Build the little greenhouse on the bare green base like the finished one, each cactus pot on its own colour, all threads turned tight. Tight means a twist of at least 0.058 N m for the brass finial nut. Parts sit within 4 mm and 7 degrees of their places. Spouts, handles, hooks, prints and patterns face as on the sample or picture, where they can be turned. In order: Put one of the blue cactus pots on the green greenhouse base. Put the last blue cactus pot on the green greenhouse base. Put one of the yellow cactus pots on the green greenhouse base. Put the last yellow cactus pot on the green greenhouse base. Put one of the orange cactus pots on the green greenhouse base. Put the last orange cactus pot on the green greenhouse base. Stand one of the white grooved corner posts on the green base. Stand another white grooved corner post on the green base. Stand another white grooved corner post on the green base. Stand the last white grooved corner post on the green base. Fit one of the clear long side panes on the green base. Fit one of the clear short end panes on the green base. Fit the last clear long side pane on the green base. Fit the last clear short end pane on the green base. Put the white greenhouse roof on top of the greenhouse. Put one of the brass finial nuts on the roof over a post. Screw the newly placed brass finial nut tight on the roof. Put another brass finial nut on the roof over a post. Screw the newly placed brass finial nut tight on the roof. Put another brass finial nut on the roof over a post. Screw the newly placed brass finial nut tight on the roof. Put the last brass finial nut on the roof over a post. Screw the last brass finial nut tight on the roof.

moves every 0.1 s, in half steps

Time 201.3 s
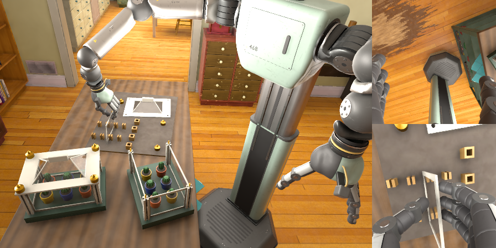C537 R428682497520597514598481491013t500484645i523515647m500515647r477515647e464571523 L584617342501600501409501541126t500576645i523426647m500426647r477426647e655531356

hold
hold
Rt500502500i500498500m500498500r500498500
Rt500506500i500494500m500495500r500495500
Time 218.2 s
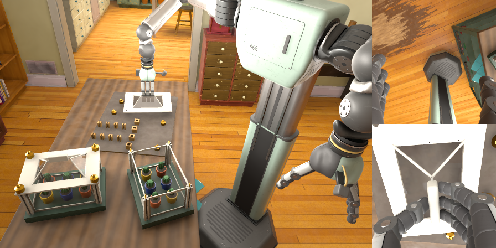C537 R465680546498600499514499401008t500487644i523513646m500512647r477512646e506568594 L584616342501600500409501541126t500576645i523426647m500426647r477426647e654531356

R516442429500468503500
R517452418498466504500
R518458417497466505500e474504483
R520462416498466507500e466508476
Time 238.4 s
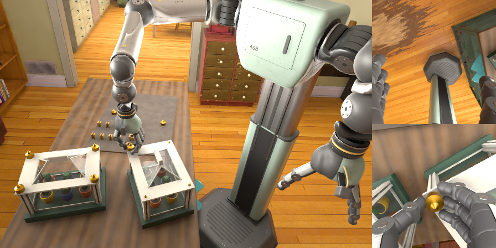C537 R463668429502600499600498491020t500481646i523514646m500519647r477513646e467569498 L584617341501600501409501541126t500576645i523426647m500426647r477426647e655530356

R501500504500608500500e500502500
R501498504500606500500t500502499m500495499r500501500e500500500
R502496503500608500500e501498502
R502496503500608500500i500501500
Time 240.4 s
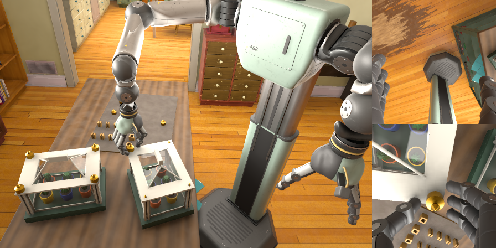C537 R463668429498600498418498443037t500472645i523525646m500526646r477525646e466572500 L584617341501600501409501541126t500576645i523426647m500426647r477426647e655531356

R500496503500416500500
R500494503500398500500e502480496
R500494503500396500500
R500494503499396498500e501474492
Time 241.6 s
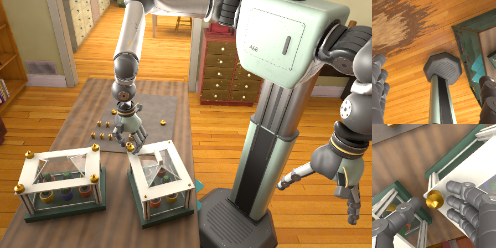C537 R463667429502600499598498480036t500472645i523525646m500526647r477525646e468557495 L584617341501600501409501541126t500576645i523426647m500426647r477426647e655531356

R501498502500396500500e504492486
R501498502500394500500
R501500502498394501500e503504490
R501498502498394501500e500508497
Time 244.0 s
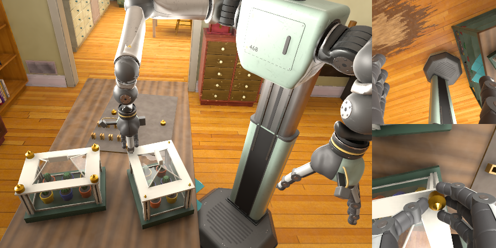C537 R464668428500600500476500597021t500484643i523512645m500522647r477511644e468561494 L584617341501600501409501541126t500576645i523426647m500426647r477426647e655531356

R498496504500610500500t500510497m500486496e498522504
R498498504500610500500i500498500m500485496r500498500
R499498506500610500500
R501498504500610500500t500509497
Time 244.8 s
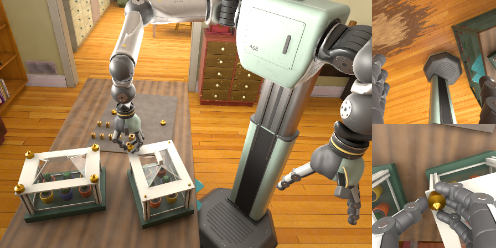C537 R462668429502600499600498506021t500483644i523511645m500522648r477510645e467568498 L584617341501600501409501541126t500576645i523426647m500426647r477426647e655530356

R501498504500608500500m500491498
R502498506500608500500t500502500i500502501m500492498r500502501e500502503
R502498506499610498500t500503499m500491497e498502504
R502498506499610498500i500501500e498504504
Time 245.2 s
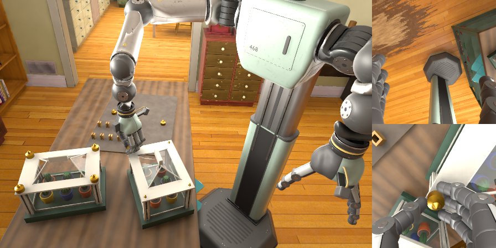C537 R463668429501600497579498439022t500482645i523513646m500521648r477512646e466569499 L584617341501600501409501541126t500576645i523426647m500426647r477426647e655531356

R502500506500610500500m500492498e500502500
R504498505500608500500t500503499i500501500m500493498
R504498502500610500500m500492498e501516502
R504498502500610500500t500505499e502514499
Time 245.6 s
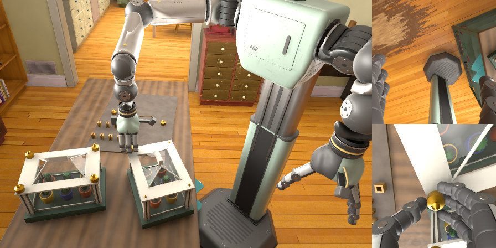C537 R463668430500600497499497400022t500482645i523513646m500521647r477512646e466570501 L584617341501600501409501541126t500576645i523426647m500426647r477426647e655531356

R504498502500610500500i500499500m500491498e502498493
R504498502499610498500
R504498502499610498500t500504499m500494498
R504500502500610500500t500501499i500501500m500498499e502520493
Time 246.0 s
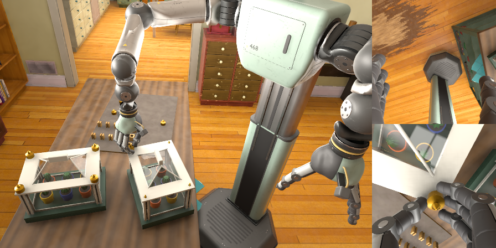C537 R464668430499600497433497426022t500482645i523513646m500521648r477512646e466572501 L584617341501600501409501541126t500576645i523426647m500426647r477426647e655530356

R503498500500602500500t500499500m500501500
R503498500500564500500i500502500r500501500
R501498502500524500500t500499500i500502500m500501500r500502500
Rt500499500i500502500r500502500
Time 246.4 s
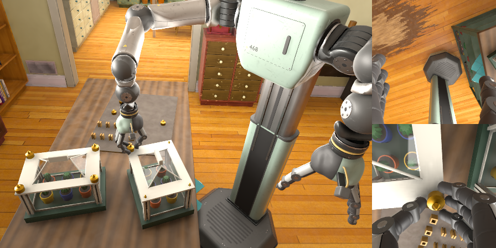C537 R464668429498600498406498466025t500481645i523515646m500523648r477513646e466575500 L584617341501600501409501541126t500576645i523426647m500426647r477426647e655531356

R500498503500500500500t500496500i500504500m500503500r500504500
Rt500493499i500508500m500505499r500509500
Rt500493500i500510501m500506499r500511501
Rm500503499
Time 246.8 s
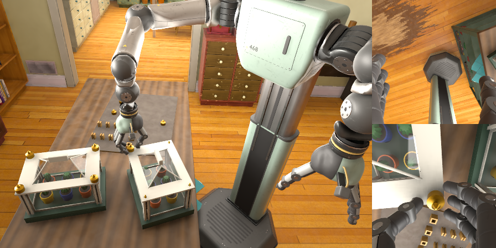C537 R464668429499600498406498466036t500475645i523523646m500528647r477522646e467575500 L584617341501600501409501541126t500576645i523426647m500426647r477426647e655531356

Rt500497500m500500499
R501500502500492500500m500498500
R500498503500454500500e501486494
R500494503500414500500e501462494
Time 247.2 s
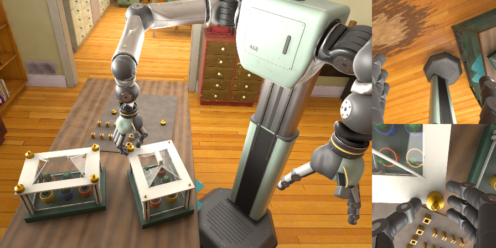C537 R464668429499600498412498453037t500473645i523525647m500527647r477525647e466573500 L584617341501600501409501541126t500576645i523426647m500426647r477426647e655530356

R499494506500396500500m500499500
R499494506500392500500e499474493
R498496504499392498500
R498496501499390498500e501474489
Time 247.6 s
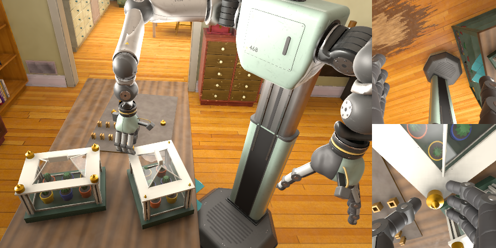C537 R463667429500600497482497402036t500473645i523525647m500526647r477525647e466567499 L584617341501600501409501541126t500576645i523426647m500426647r477426647e655531356

R500496503498390501500
R500498503498392501500
R500500503500392500500
R498498501500390500500
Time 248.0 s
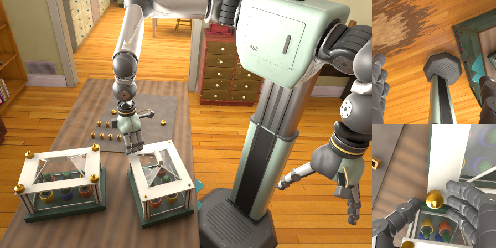C537 R463667429501600497560497420036t500473645i523525647m500526647r477525647e467562498 L584617341501600501409501541126t500576645i523426647m500426647r477426647e655530356

R500498500500390500500
R501498502500392500500
R500498503498392501500
R501498502498390501500
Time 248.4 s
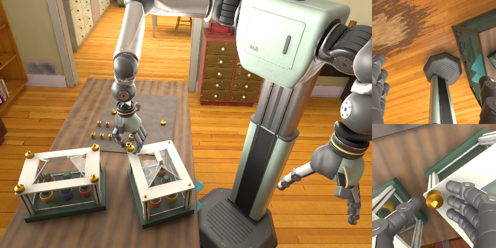C537 R463667429502600498598498479036t500473645i523525647m500526647r477525647e468558495 L584617341501600501409501541126t500576645i523426647m500426647r477426647e655530356

R501498502500392500500e506492482
R501498502500392500500
R501500502500392500500e503504490
R503498500500390500500
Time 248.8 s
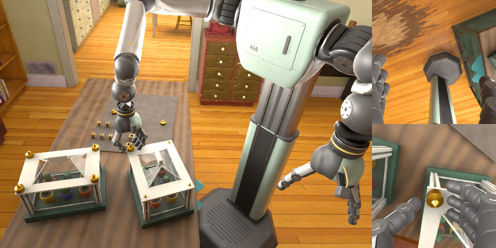C537 R463667429502600500582499557036t500473645i523525647m500526647r477525647e469556493 L584617341501600501409501541126t500576645i523426647m500426647r477426647e655531356

R502500503500390500500e503506490
R501498502498390501500
R502500506500392500500e500504497
R502498503500390500500
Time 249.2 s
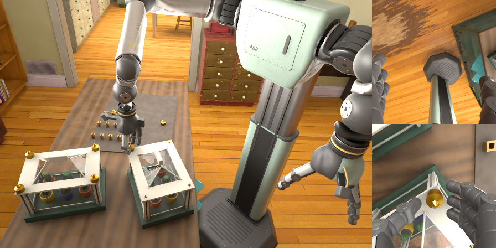C537 R464667429500600501503499600036t500473645i523525647m500526647r477525647e469556492 L584617341501600501409501541126t500576645i523426647m500426647r477426647e655531356

R502502503500392500500e500502497
R501500502498392501500
R504502505500392500500e500504497
R502502503500392500500t500502500i500498500m500498500r500498500
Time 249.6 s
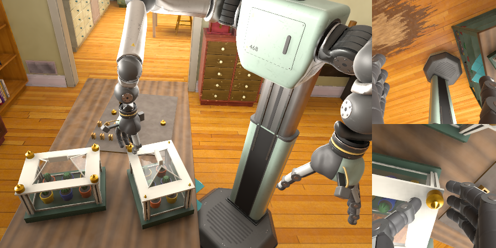C537 R464667429499600500438499578036t500473645i523525647m500526647r477525647e469555492 L584617341501600501409501541126t500576645i523426647m500426647r477426647e655530356

R501504504500390500500t500505500i500495500m500494500r500494500
R501500504500398500500i500495500
R502498503499440498500t500505500i500495500m500495500r500494500
R501498502499492498500t500505500i500495500m500495500r500495500
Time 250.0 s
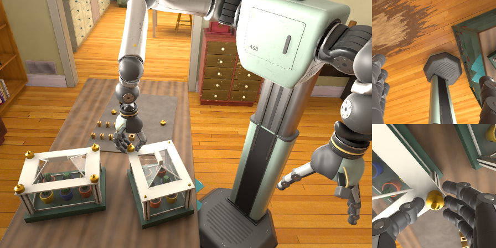C537 R464668429499600499403499522026t500478645i523520647m500521647r477519647e470552491 L584617341501600501409501541126t500576645i523426647m500426647r477426647e655530356

R501498502500544500500t500505500i500495500m500499500
R501500502500582500500t500501499i500499499m500498499r500499499
R500500500500600500500t500505498i500498499m500496499r500497499
R498498501500608500500t500510496i500496498m500492497r500495498
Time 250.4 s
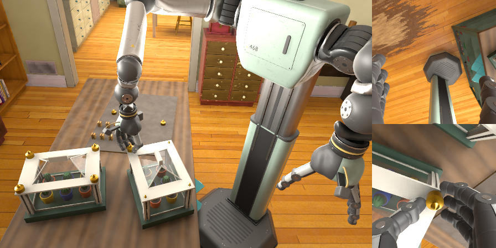C537 R464668428499600500426499568023t500480644i523517646m500521647r477516646e469556492 L584617341501600501409501541126t500576645i523426647m500426647r477426647e655530356

R498498501500608500500t500513495i500494498m500491497r500494498
R498498501500608500500
R498498501500608500500t500511496i500496499m500488497r500496499
R498498504500610500500m500487496
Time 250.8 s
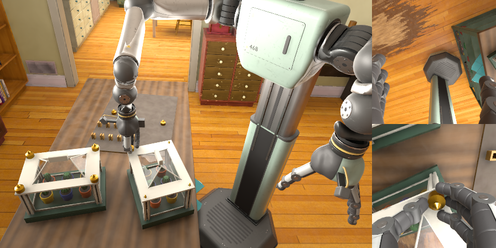C537 R463668428500600500498500600021t500484643i523511644m500522647r477510644e468562494 L584617341501600501409501541126t500576645i523426647m500426647r477426647e655530356

R498498504500610500500m500486496e498520504
R498498504500608500500i500499500r500498500
R500496503500610500500i500499500r500499500
R499498506500610500500e497516502
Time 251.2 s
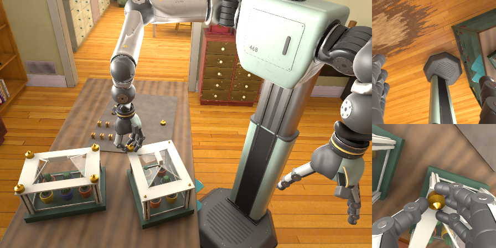C537 R463668428502600500579499561021t500484643i523510644m500522647r477508644e467567496 L584617341501600501409501541126t500576645i523426647m500426647r477426647e655531356

R499498506500610500500e498504501
R499498506500608500500
R501498504500608500500e501502504
R502498506500608500500
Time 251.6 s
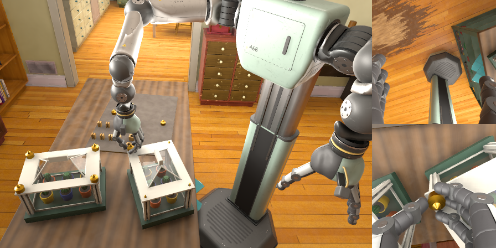C537 R462668429502600498599498484021t500484643i523509644m500522647r477508644e467568498 L584617341501600501409501541126t500576645i523426647m500426647r477426647e655531356

R502498506500610500500e499508506
R502498506500610500500e500500503
R504496505500608500500
R504496505500608500500t500509497e499506498
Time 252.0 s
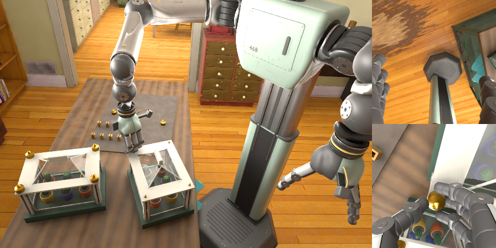C537 R463668430501600497556497417021t500484644i523509644m500522647r477508644e466569500 L584617341501600501409501541126t500576645i523426647m500426647r477426647e655531356

R502498503502610499500e503498498
R502498503500610500500m500485496
R505498503500610500500t500508497
R505498503500612500500t500508498m500486496e501504494
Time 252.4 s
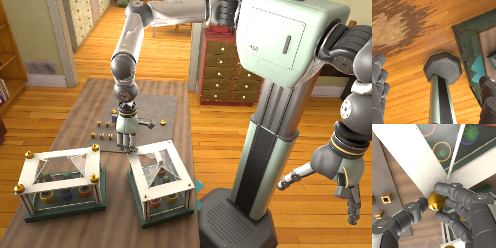C537 R463668430500600497476497403021t500484644i523509644m500522647r477508644e466572501 L584617341501600501409501541126t500576645i523426647m500426647r477426647e655530356

R504498502500608500500t500507498i500501501m500488497r500501501
R503498500500608500500t500505499m500491498e502508493
R503498500500610500500t500502499i500500499m500497499r500501500
R503498500500602500500t500500499i500499499m500501500r500500499
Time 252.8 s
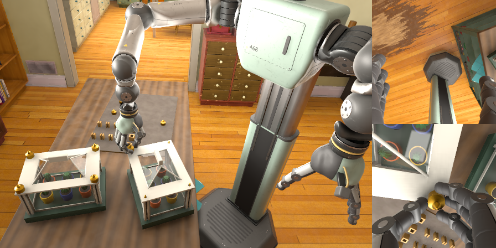C537 R464668429498600498413498450022t500483645i523510644m500522648r477509645e466573500 L584617341501600501409501541126t500576645i523426647m500426647r477426647e655531356

R501500502500564500500t500500499i500500499
R500498503500524500500t500499500i500502501m500501500r500501500
Ri500502500r500502500
Rt500497499i500504500m500503499r500504500
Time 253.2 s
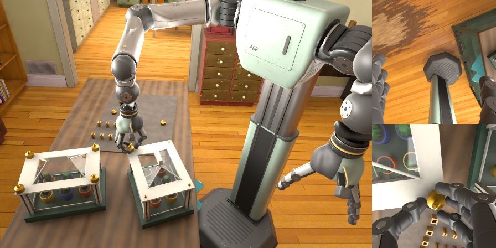C537 R464668429498600498405498468025t500481644i523511644m500524648r477510644e467575500 L584617341501600501409501541126t500576645i523426647m500426647r477426647e655531356

Rt500492500i500510501m500505499r500510501
Rt500491500i500512502r500513502
R502500503t500493501i500511502m500502500r500512502
R502500503500496500500m500499500
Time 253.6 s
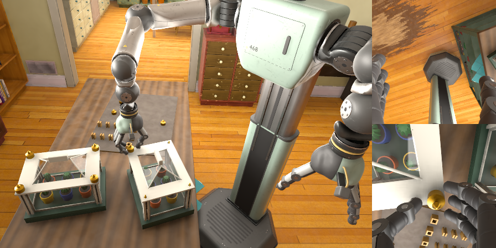C537 R464668429498600498405498468037t500474644i523522646m500528647r477521646e466575500 L584617341501600501409501541126t500576645i523426647m500426647r477426647e655531356

R500498503500462500500i500504501r500504501
R498496501500420500500e501478494
R500494503500398500500
R500494500499392498500m500499500r500501500e501470492
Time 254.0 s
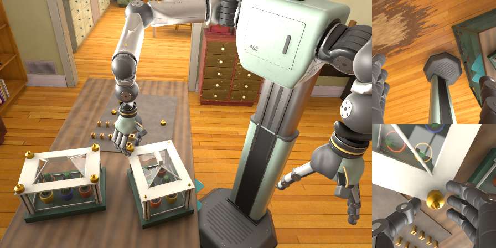C537 R463667429499600498440498420037t500473645i523525647m500527647r477525647e466571500 L584617341501600501409501541126t500576645i523426647m500426647r477426647e655530356

R500496503499392498500e501462489
R497494502498390501500
R497496502498392501500
R500500503500392500500
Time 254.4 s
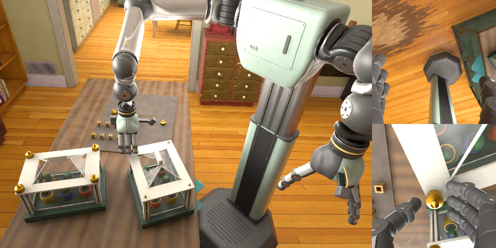C537 R463667429501600497518497402036t500473645i523525647m500526647r477526647e466564499 L584617341501600501409501541126t500576645i523426647m500426647r477426647e655530356

R500498503500392500500
R500498503500390500500
R501498502500392500500e507478479
R500498500498390501500
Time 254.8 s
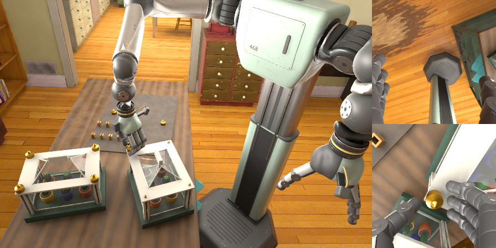C537 R463667429502600498584497446036t500473645i523525647m500526647r477526647e467560496 L584617341501600501409501541126t500576645i523426647m500426647r477426647e655530356

R498498501498390501500
R501498502500390500500
R501498502500390500500e506494482
R502500503500392500500
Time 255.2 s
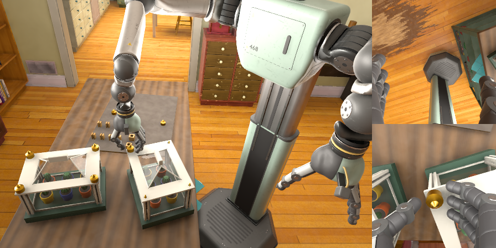C537 R463667429502600499597498525036t500473645i523525647m500526647r477526647e468556493 L584617341501600501409501541126t500576645i523426647m500426647r477426647e655530356

R501500502500390500500e503504490
R501498502498390501500
R502500503500390500500e503504490
R503496500500392500500e503504490
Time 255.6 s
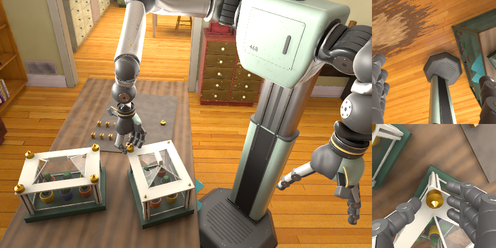C537 R463667428501600500556499583036t500473645i523525647m500526647r477526647e469556492 L584617341501600501409501541126t500576645i523426647m500426647r477426647e655530356

R502500503500390500500e500504497
R502498503498390501500
R502500503500390500500e502500493
R502500503500390500500
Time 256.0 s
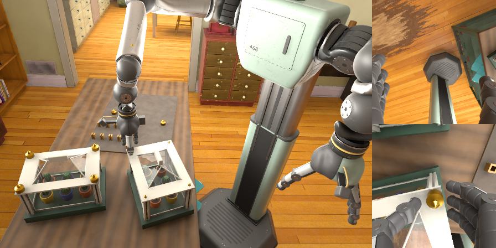C537 R464667428499600501468499595036t500473645i523525647m500526647r477526647e469555491 L584617341501600501409501541126t500576645i523426647m500426647r477426647e655530356

R502504503499390498500e500504497
R501502502499390498500t500501500i500499500m500498500r500499500
R502502506500390500500t500505500i500496500m500495500r500496500e502496496
R501500504498394501500t500508500i500492500m500492500r500492500
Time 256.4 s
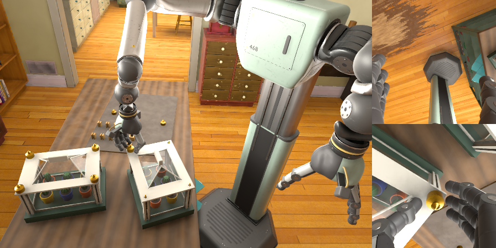C537 R464668428499600500409499542031t500475645i523523647m500523647r477524647e469554491 L584617341501600501409501541126t500576645i523426647m500426647r477426647e655530356

R501500504500430500500t500510500i500490500m500494500r500490500
R502498503500476500500t500505500i500495500m500494500r500495500
Ri500495500m500500499r500495500
Rt500505498i500498499m500495498r500498499
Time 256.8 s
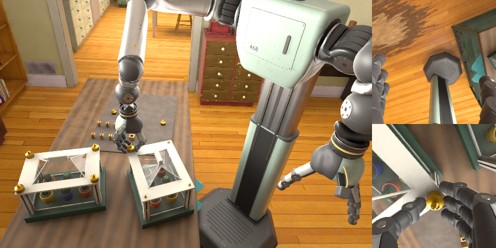C537 R464668428499600499403499522023t500480645i523516647m500521647r477516647e470553491 L584617341501600501409501541126t500576645i523426647m500426647r477426647e655530356

R500498503500502500500t500512495i500495498m500491497r500495498
Rt500518492i500493497m500487496r500493497
hold
Ri500495498m500484495r500495498
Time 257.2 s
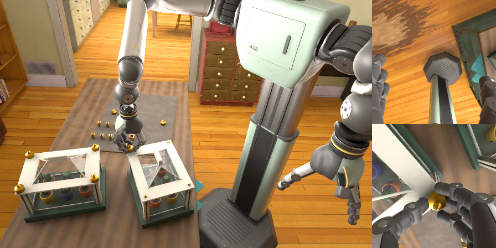C537 R464668428499600500403499523020t500485643i523509644m500522647r477510644e470553490 L584617341501600501409501541126t500576645i523426647m500426647r477426647e655530356

Rt500514494m500483494
R500496503
Ri500499500m500482494
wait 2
R501496502501528502500
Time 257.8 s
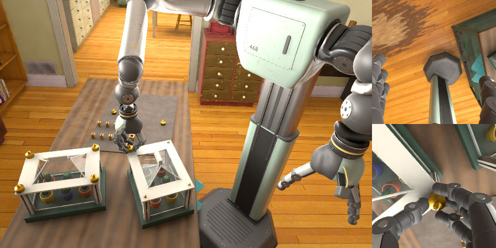C537 R464668428498600500403499525020t500485643i523507643m500522647r477508643e470553490 L584617341501600501409501541126t500576645i523426647m500426647r477426647e655530356

R503496500501558504500
R502498499501584504500
R502498499502596503500
R502496499504586502500
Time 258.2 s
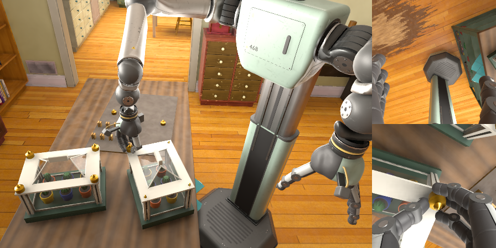C537 R464668428497600503437496577020t500485643i523507643m500522648r477508643e470557490 L584617341501600501409501541126t500576645i523426647m500426647r477426647e655530356

R500498500504570502500
R500498500502560503500t500513495m500480493r500499500
R500496503501558502500
R500496503500558500500
